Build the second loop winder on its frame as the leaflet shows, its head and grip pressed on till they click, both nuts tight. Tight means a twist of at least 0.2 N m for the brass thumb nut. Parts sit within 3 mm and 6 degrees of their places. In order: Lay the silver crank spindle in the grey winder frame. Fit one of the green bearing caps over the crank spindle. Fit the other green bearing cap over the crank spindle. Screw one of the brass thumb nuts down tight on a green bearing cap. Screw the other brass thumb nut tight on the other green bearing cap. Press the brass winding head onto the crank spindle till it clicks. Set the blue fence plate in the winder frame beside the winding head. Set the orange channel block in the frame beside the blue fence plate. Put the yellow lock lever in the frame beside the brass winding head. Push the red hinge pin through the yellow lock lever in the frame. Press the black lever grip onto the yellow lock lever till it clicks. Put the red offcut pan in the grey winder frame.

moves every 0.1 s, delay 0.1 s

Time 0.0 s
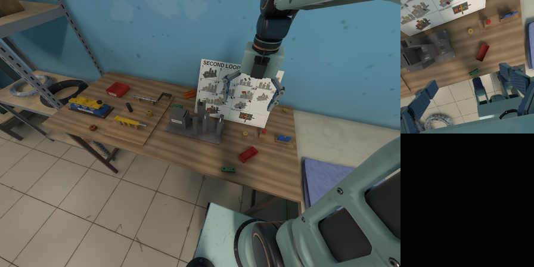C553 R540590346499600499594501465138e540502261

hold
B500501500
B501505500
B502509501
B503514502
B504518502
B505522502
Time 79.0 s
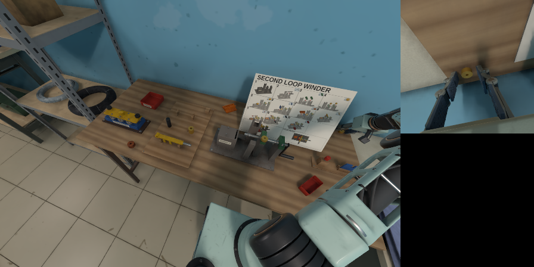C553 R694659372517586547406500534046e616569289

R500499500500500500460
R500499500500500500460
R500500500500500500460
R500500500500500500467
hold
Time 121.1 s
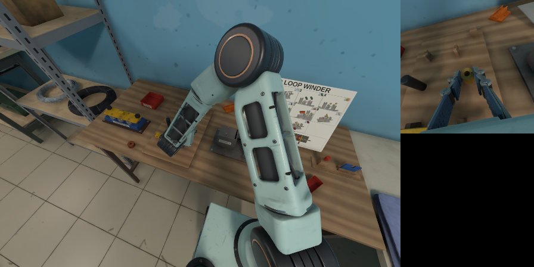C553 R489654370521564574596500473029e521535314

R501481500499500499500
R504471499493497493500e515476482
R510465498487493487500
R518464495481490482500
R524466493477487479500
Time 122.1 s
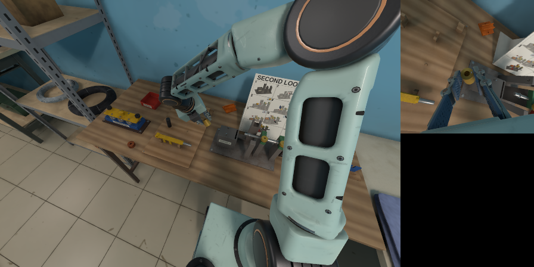C554 R508628364539585534582451528029e538518299

R538493489466480484500
R539497488465480487500
R541501486464480489500e516522523
R540506486466481491500e516524524
R536513488470484494500
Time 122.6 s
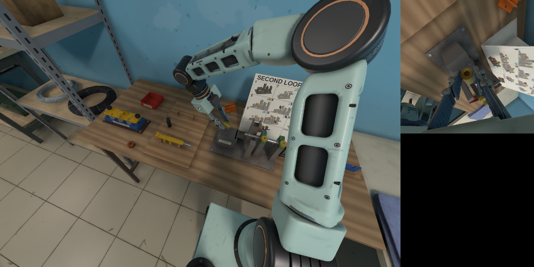C554 R528626356554584495550473582029e547525307

R528515491477488496500
R519515494484493497500
R510511496491496498500
R503505499
hold
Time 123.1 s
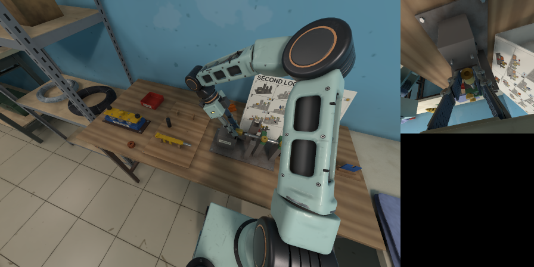C554 R539633353560577477535500594029e552535316

hold
R501500500
R501500499499500500500
R502501499
R504501499
R505500498
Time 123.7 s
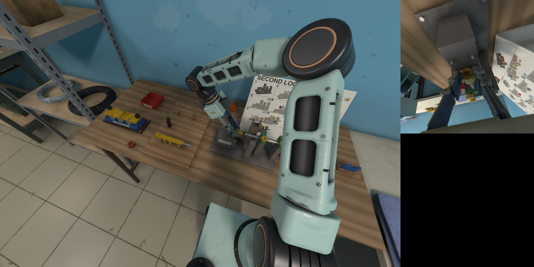C554 R540633353560577477535501594029e552536316

R505499498
R505499498
R505500498
R505500498
R505499499
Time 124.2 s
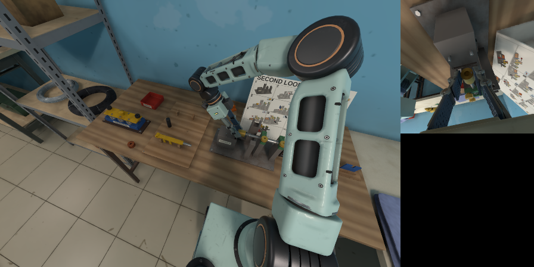C554 R543633351560577477535501594029e554534315

R505499499
R505499498
R505499498
R506500498
R506500497
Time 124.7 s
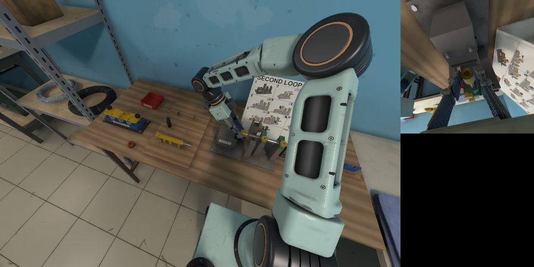C554 R545633351560577477535501594029e555533313

R507500497
R508500497
R509500497
R509500497
R509500497
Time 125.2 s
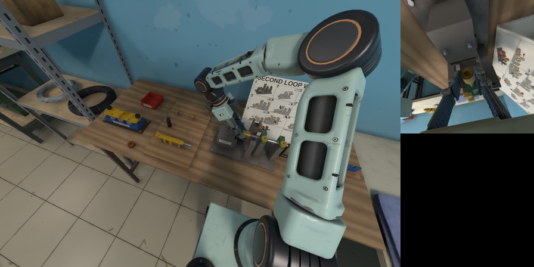C554 R547633350559577477535501594029e557532312

R510500496
hold
hold
R502500499e501505504
R496500502
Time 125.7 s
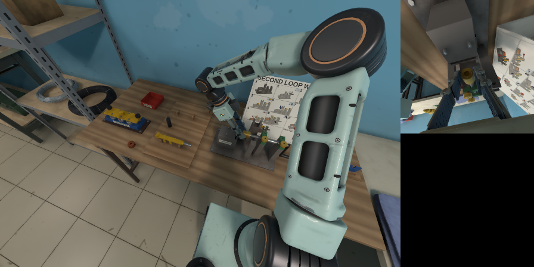C554 R548633350559578478535501594029e557531311

R495500502
hold
hold
R498500500500499501513
hold
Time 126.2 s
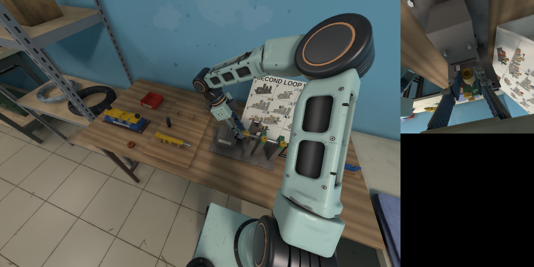C553 R546633350560576477535501594029e556533314

R498499500500500500500
hold
R500499500
R497494501
R494486503
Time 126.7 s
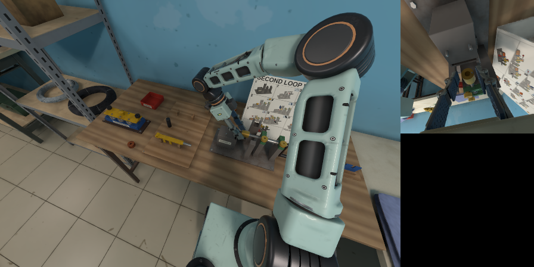C553 R546633350560577477535501594042e556533313

R495478503502501500500
R501473500503503501500
R515470496505506502500
R529471493507508502534
R543475489509511502500e520473459
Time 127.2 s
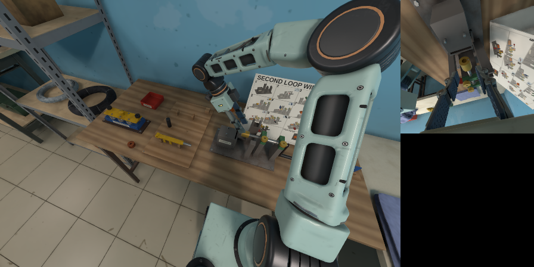C554 R547621350558579478539497592042e557526306

R551481486511513503500e520473454
R556488485511514504500e515475452
R557492484512515504500e509479454
R557495485512517504500
R558497484512518505500
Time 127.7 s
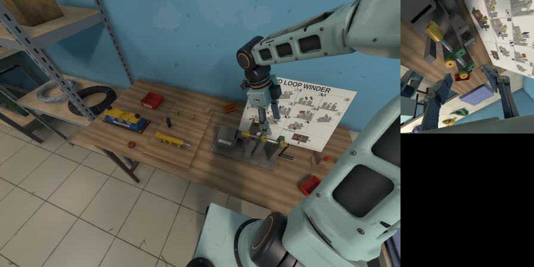C553 R574612343547586482561483577076e565512281

R557500484511518505500
R557502484511519505500
R558504484511520506500
R557506484510520506500
R558508484509521506500e524507489
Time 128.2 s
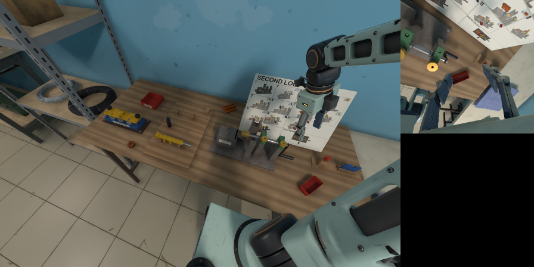C553 R605612334532594488586477545076e567508266

R557510484509521506500e529510491
R556512484508520506500e532512492
R556514484507520506500
R556518484506519506500
R555521484506518506500
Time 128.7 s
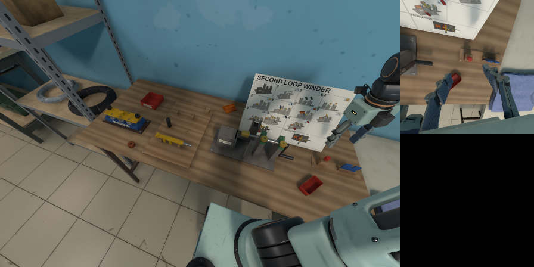C553 R636618325515599494599485505076e584514261

R552524485505517506500
R549528486504516506500
R539531489503513504500
R528531492502510503500
R515526496501507502500e518520500
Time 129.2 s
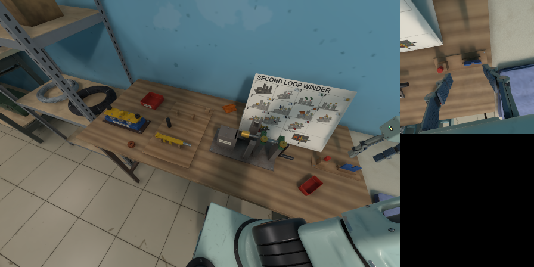C553 R663632317502600499596498473076e604529261

R507520498501505501500e511513499
R502510499e504505500
R500503500
R499500501
hold
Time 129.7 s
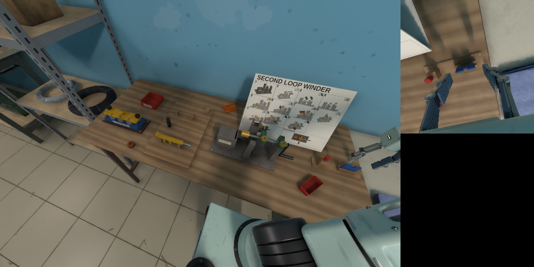C553 R668641316499600501594501465076e610536261

hold
R499503501
R498507501
R497512501499500500500
R497515501
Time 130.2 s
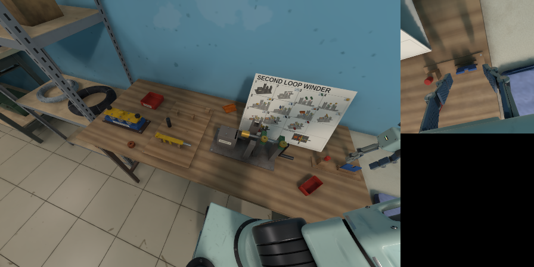C553 R667643316499600500594501465076e610536261

R498516501500500499500
R500515499
R500512499
R500509500
R500505501
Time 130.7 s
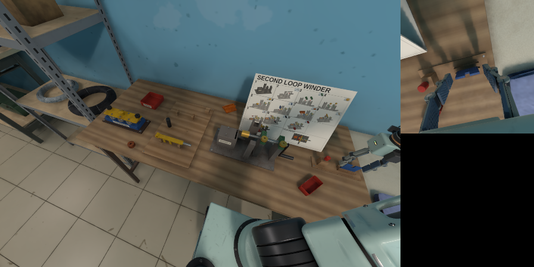C553 R667651316500600500594500465076e612538262

hold
hold
R500500500500500500460
R500500500500500500460
R500500500500500500460
R500500500500500500460
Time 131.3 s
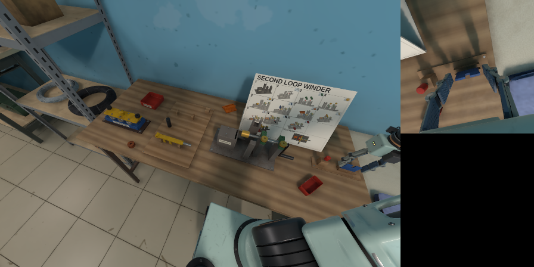C553 R667652317500600500594500465071e612539263

R500500500500500500460
R499500500500500500490
R500500500500500500490
R500500500500500500490
hold
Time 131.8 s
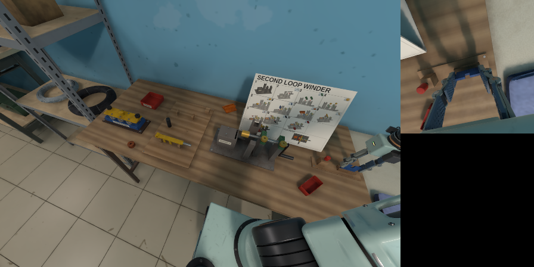C553 R667652317500600500594500465055e612539263

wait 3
R500491500
R499481500
R495470501500497500500
R489462503500494500500e487482492
R476459506500490500500
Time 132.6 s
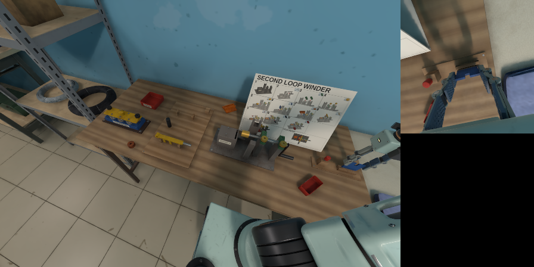C554 R666644317500600500594500467055e609535262

R464459510499487501500
R455462513499484501500
R452468514500483501500
R449472514500482501500
R447475515500482501500
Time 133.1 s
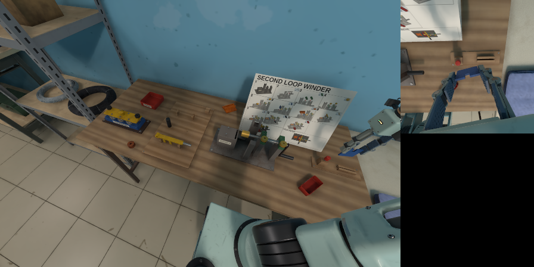C554 R646623322501600500600499492055e595521259

R447478515500481501500e475483496
R446480515500480501500e476486497
R446482515500480501500e476487499
R444484517500479501500e476489501
R443486517500478500500e477490502
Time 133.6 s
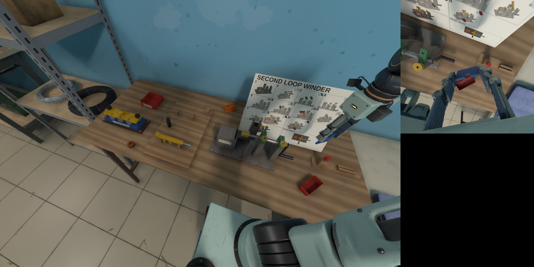C553 R617612331500600500596500529055e580511257

R443488516500479501500
R444490516500480501500
R444493516500480501500
R443496517500480501500
R443499517500481501500
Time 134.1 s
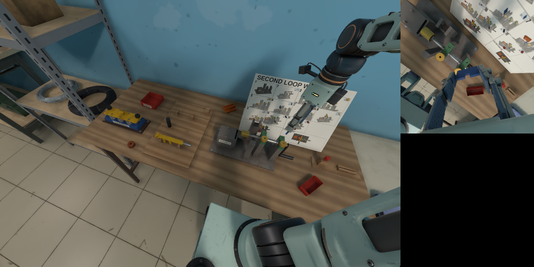C553 R585606340500600500577500564055e568506259

R442504517500481501500e502503514
R443509516500482500500e506506517
R447517514500484501500
R452524513501485501500
R464530510501488501500
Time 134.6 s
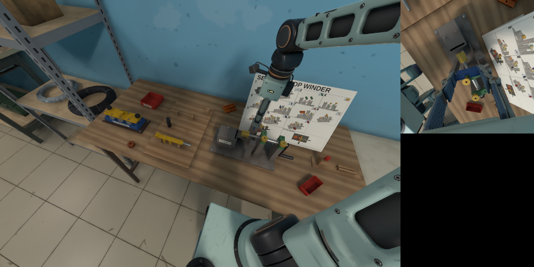C553 R555609348500600499550500586055e568508268

R477532506501491501500
R487528504501493501500
R495520502500496500500
R499511500500498500500
hold
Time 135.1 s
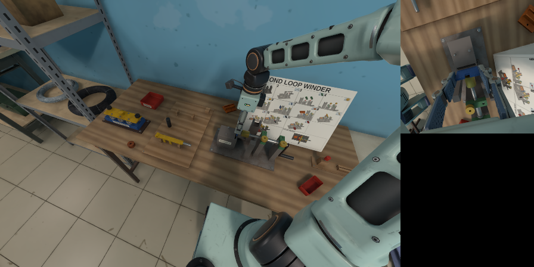C554 R543624352500600500535500594055e572514280

hold
hold
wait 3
R501500500
hold
hold
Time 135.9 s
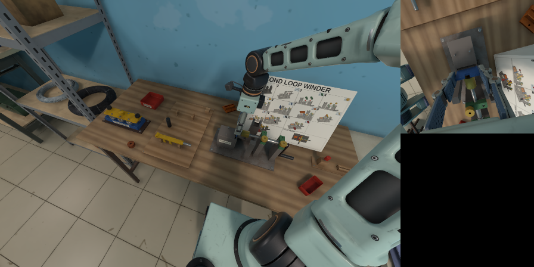C554 R543625352500600500534500594055e572514280

hold
hold
R499502500498500502500
R498504500497501505500
R499505501497501505500
R499504500498500503500
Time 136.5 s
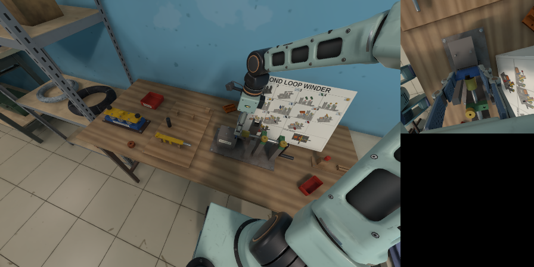C554 R543626352496600498535503594055e574515281

R499503500
R500502500
hold
R501500499
R502500499
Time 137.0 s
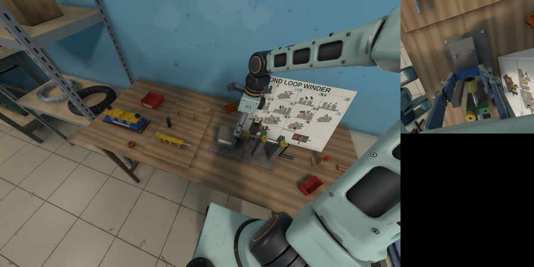C553 R542628352494600496535506594055e576517283

hold
R501501500
R500500501501500499500
R499500501
R498501500502500499500
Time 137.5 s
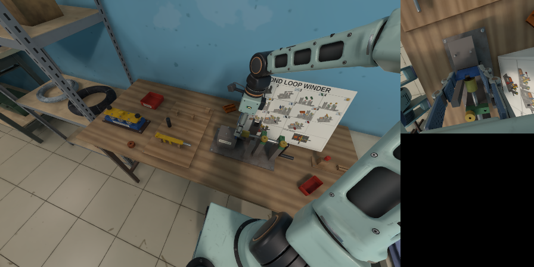C554 R543628352494600497535505594055e576517282

R499503499503500499500
R499503499504500499500
R499504499
R499505499501500500500
R499506500
